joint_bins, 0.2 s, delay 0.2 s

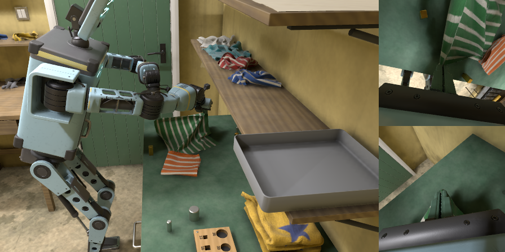R joints 96 -8 -86 44 -98 42 -11, 641 166 901, 33 57 -75, 87 -50 1, 2. L joints 84 46 -76 127 -110 76 93, 387 109 904, 9 -33 -94, 24 -91 34, 2. Torso joints 450. Base. Camera 407 -1305 1600, 9 88 -47, 99 -10 0

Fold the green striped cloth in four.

128 129 127 132 127 128 129 0 127 128 128 131 125 129 134 1 128 128 128 128
